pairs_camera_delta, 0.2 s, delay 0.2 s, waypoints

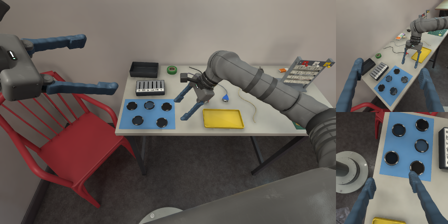R 58 -15 689, -47 54 70, -28 -84 46, 76. L -162 -106 361, 58 -26 78, 57 81 -16, 124. Camera 637, 0 -61 -79

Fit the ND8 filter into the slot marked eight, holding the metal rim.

R: position x=-65 y=+24 z=+20 rotation rx=-0.4 ry=+0.8 rz=-19.8 | L: position x=+0 y=+0 z=+0 rotation rx=+0.0 ry=+0.1 rz=+0.0
